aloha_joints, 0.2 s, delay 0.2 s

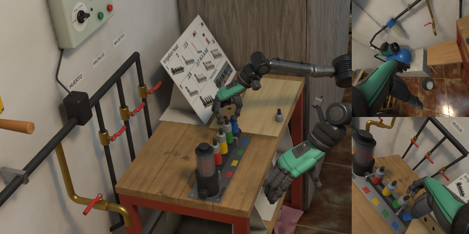R joints 22 35 -11 104 27 -74 20, 555 -288 900, 6 2 -100, 100 -4 6, 29, tips 15 24 124, 24 69 125, 5 66 125, -10 43 56, -22 42 51. L joints 54 86 -36 132 67 -80 55, 428 305 1075, -1 0 -100, -99 -17 0, 96, tips 15 12 123, 21 -106 124, 4 -106 125, -13 -107 122, -28 -104 102. Torso joints 286. Base. Camera 594 1346 1970, 7 -84 -54, -99 -1 -11
[0.946, 1.497, -0.629, 2.307, 1.170, -1.404, 0.954, 1.00, 0.015, 0.012, 0.123, 0.021, -0.106, 0.124, 0.004, -0.106, 0.125, -0.013, -0.107, 0.122, -0.028, -0.104, 0.102, 0.392, 0.606, -0.189, 1.816, 0.474, -1.288, 0.351, 0.30, 0.015, 0.024, 0.124, 0.024, 0.069, 0.125, 0.005, 0.066, 0.125, -0.010, 0.043, 0.056, -0.022, 0.042, 0.051, 0.286, 0.000, 0.000, 0.000]

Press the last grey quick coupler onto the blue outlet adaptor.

[0.947, 1.498, -0.627, 2.308, 1.172, -1.405, 0.953, 1.00, 0.015, 0.012, 0.123, 0.021, -0.106, 0.124, 0.004, -0.106, 0.125, -0.013, -0.107, 0.122, -0.028, -0.104, 0.102, 0.111, 0.697, 0.065, 2.079, 0.491, -1.394, 0.463, 0.39, 0.015, 0.021, 0.124, 0.023, 0.074, 0.125, 0.006, 0.073, 0.125, -0.010, 0.041, 0.063, -0.022, 0.041, 0.057, 0.285, 0.000, 0.000, 0.000]
